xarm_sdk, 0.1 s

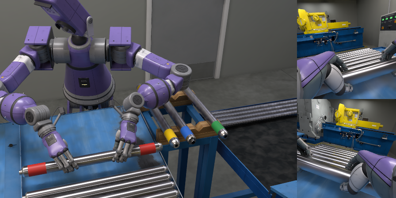R 644 34 995, 7 49 -87, 94 26 22, 28, tips 14 23 124, 21 68 125, 4 65 125, -13 62 121. L 604 180 998, 33 -43 -84, -94 -27 -23, 29, tips 13 -23 124, 21 -68 125, 3 -65 125, -12 -61 122. Base. Camera 1632 252 1843, -86 4 -50, 3 100 2
right.set_servo_cartesian([643.7, 34.0, 995.2, 165.8, -26.0, 111.5])
right.set_gripper_position(250)
right.move_thumb(13.9, 23.3, 124.4)
right.move_index(21.1, 68.1, 125.2)
right.move_middle(3.9, 65.0, 124.9)
right.move_ring(-12.6, 61.7, 121.2)
left.set_servo_cartesian([603.6, 180.4, 997.9, -164.6, -29.1, -81.8])
left.set_gripper_position(257)
left.move_thumb(13.0, -22.9, 124.5)
left.move_index(21.3, -68.5, 125.3)
left.move_middle(3.3, -65.3, 124.7)
left.move_ring(-12.0, -61.4, 121.5)
base.move(0.0, 0.0, 0.0)

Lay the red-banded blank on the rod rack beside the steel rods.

right.set_servo_cartesian([640.2, 34.9, 975.2, 167.4, -26.3, 111.3])
right.set_gripper_position(120)
right.move_thumb(18.3, 60.6, 109.8)
right.move_index(20.4, 46.5, 117.5)
right.move_middle(4.1, 56.9, 120.9)
right.move_ring(-12.3, 58.6, 120.1)
left.set_servo_cartesian([598.3, 183.7, 974.8, -166.5, -29.4, -81.0])
left.set_gripper_position(122)
left.move_thumb(19.3, -61.7, 108.6)
left.move_index(20.3, -45.6, 117.3)
left.move_middle(4.0, -56.8, 120.9)
left.move_ring(-11.7, -59.3, 120.8)
base.move(-0.1, 0.0, 0.0)
